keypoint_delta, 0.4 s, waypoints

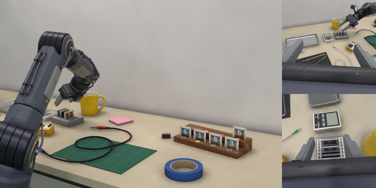R -338 441 1633, -57 64 52, 67 0 74, 62. L -757 219 1480, 79 31 53, 55 2 -83, 110. Base. Camera 1334, -1 25 97, 100 3 0

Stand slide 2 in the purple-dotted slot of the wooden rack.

R488518512 L500500500 B500500500
